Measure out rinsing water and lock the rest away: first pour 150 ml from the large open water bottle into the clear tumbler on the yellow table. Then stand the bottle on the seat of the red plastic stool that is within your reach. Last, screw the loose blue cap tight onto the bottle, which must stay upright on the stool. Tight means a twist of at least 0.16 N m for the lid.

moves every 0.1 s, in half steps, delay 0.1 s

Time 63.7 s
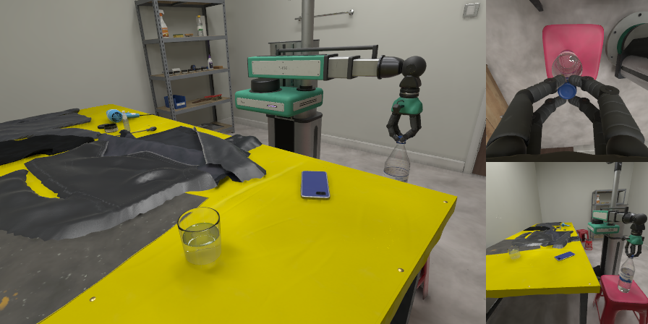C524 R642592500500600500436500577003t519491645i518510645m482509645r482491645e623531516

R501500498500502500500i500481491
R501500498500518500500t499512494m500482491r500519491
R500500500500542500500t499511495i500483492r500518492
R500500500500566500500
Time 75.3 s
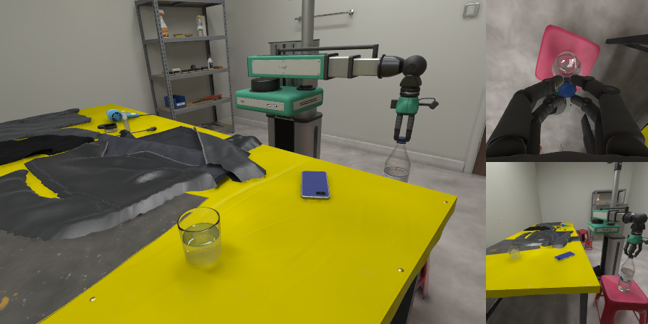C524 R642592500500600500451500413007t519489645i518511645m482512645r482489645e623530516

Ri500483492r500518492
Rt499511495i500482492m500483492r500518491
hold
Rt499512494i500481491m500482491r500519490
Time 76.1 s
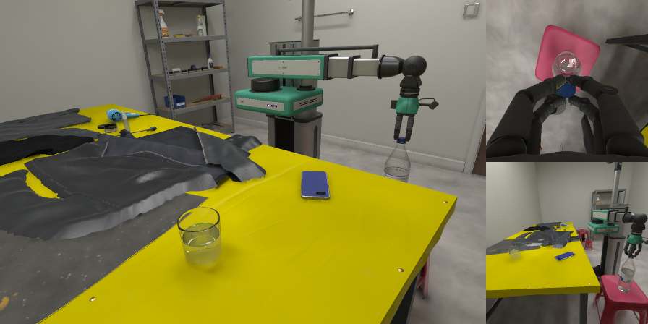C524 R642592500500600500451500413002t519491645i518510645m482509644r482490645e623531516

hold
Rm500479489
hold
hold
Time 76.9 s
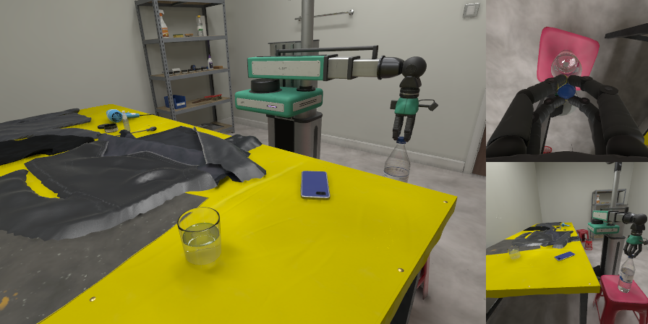C524 R642593500499600500437499422000t520493644i518509644m482508644r482490644e623531516

R501502498500570500500
R501502498500554500500
R501502498500532500500
hold
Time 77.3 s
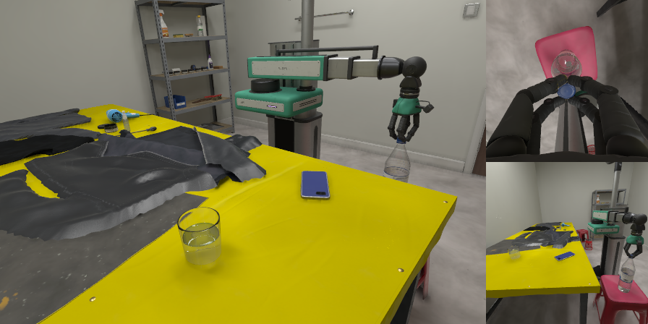C524 R642593500500600500408500460000t520493644i518509644m482508644r482490644e623531516

hold
hold
R501504498
R501506498
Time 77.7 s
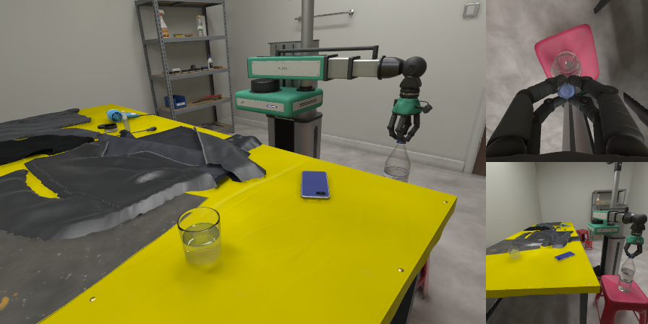C524 R642593500500600500407500464000t520493644i518509644m482508644r482490644e623531516

hold
hold
hold
R504504498498528499500
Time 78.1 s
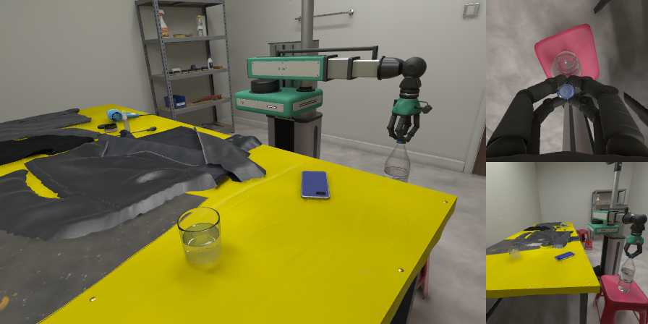C524 R642593500500600501407500464000t520493644i518508644m482508643r482489644e623532516

R504504498498558499500
R502504497500582500500
R502504497499596502500
R501504498499588502500
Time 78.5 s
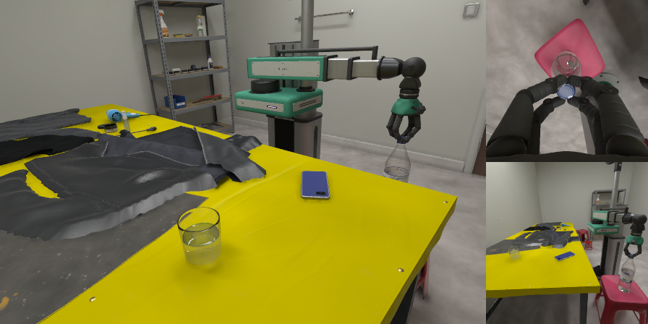C524 R642593500500600501400500501000t520493644i518508643m482507643r482489644e623532516

R501502498500570500500
R502502497500540500500
R502502497499516502500
hold
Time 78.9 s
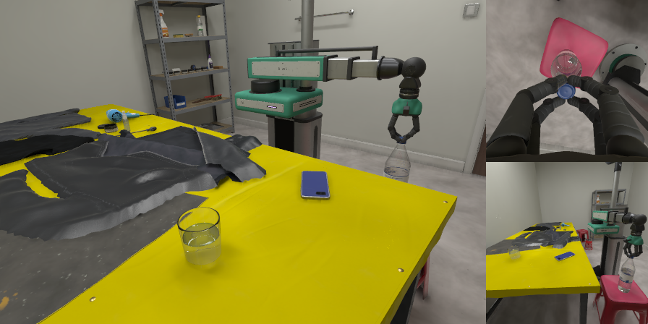C524 R642593500500600501412500547000t520493644i518509643m482507643r482489644e623532516

hold
Ri500479490m500481490
Rt499503498i500489495m500491496r500513495
R502504497500500500500t499485502i500510502m500511502r500492502
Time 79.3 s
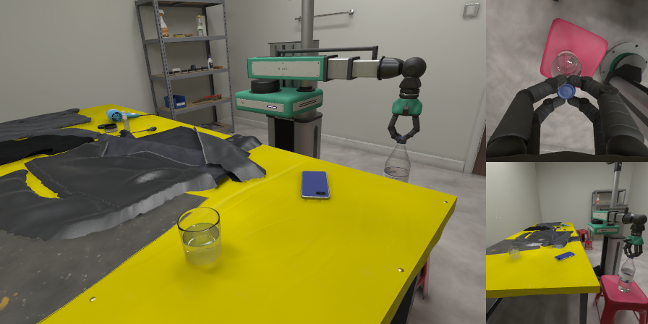C524 R642593500500600500413500549000t520493644i518509643m482507643r482489644e623532516

Rt499473503i500525503m500526503r500477503
R501502498t499472503i500528503m500529503r500473503
Rt499482501i500522502m500523502
Rt499494500i500509500m500509500r500491500
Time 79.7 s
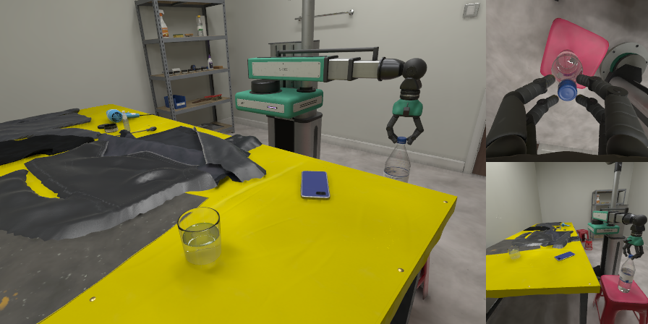C524 R642594500500600501413500548041t519470647i518527646m482527646r482473646e623532516

Ri500502500r500498500
Rt500501500i500499500m500499500
Rt500501500
hold
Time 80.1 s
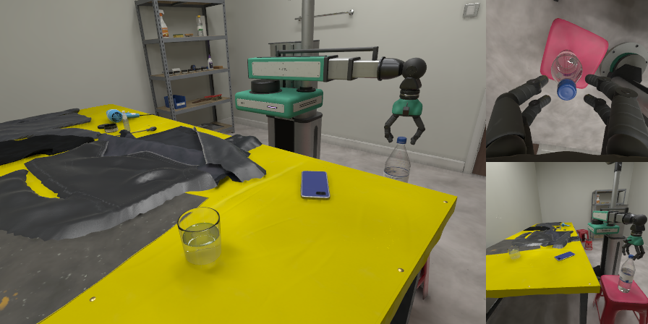C524 R642593500500600500413500549056t518464647i518536646m482536646r482464646e623532516

hold
hold
hold
hold
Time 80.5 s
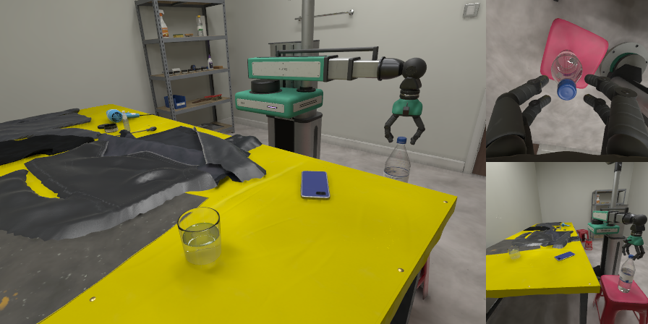C524 R642593500500600500413500549055t519465647i518535646m482536646r482464646e623532516

R498494499
R498482499e499482502
R500468500e501468503
R500454500e501460503
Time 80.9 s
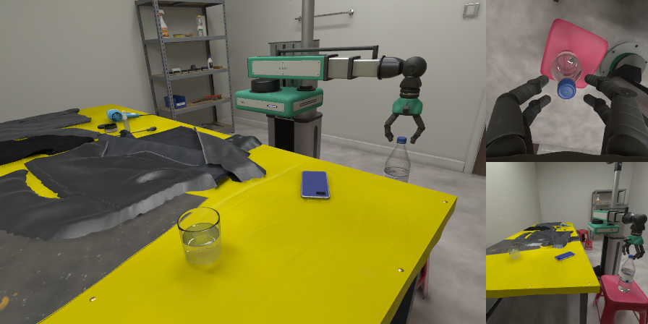C524 R642592500500600500413500549055t519465647i518535646m482536646r482464646e623530516

R500446500e502456501
R500442500e499456502
R500444500e501458503
R500446500e501458503
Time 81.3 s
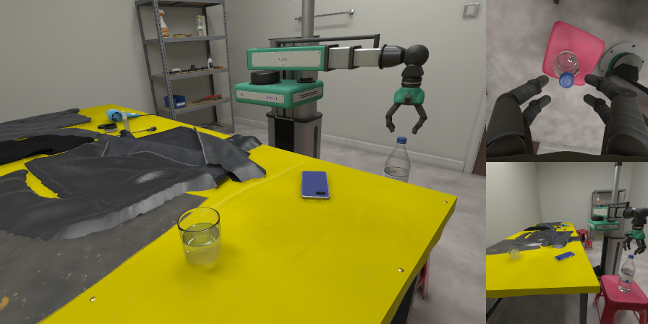C524 R642582500500600500413500549055t519465647i518535646m482536646r482464646e623521516

R500454500e501458503
R500470500e499470502
hold
hold
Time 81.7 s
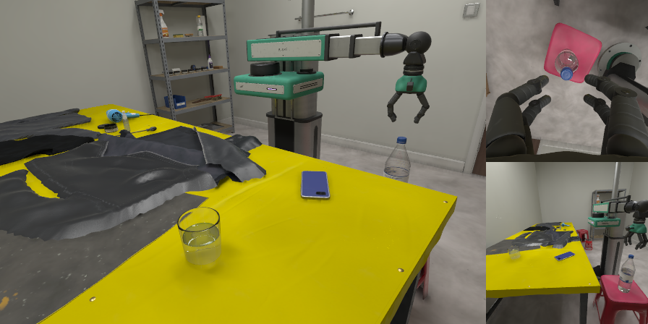C524 R642573500500600500413500549055t519465647i518535646m482536646r482464646e623512516

hold
hold
hold
hold
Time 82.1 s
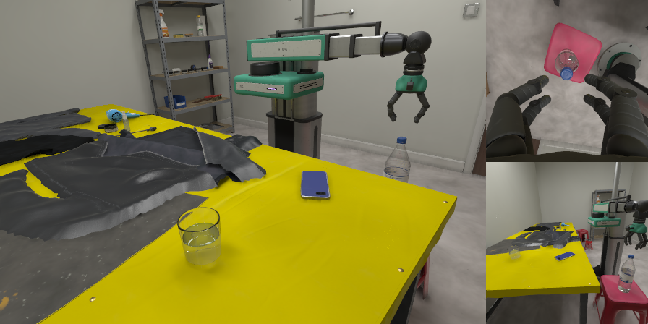C524 R642573500500600500413500549055t519465647i518535646m482536646r482464646e623512516

hold
hold
hold
hold
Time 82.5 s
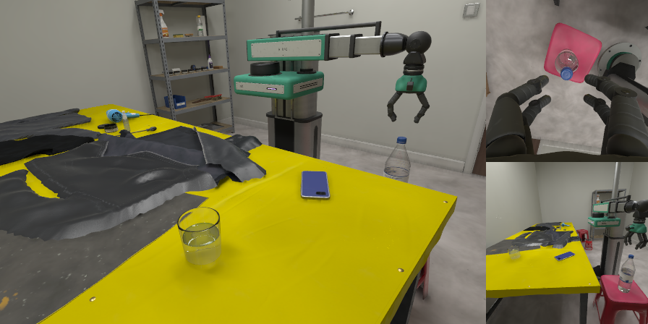C524 R642573500500600500413500549055t519465647i518535646m482536646r482464646e623512516

hold
hold
hold
hold
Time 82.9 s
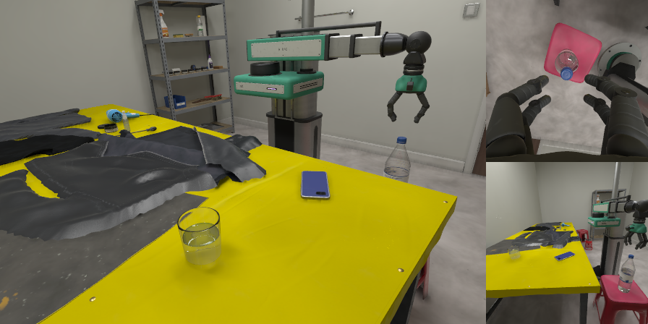C524 R642573500500600500413500549055t519465647i518535646m482536646r482464646e623512516

hold
hold
hold
hold
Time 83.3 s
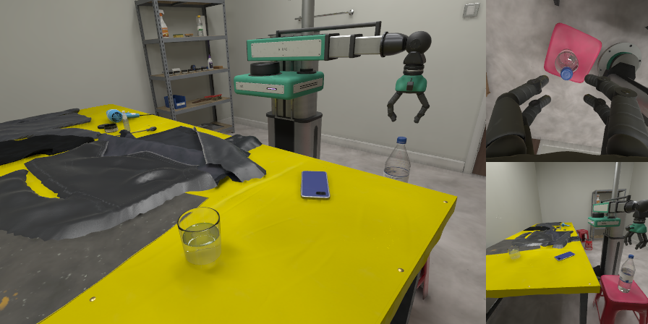C524 R642573500500600500413500549055t519465647i518535646m482536646r482464646e623512516

done
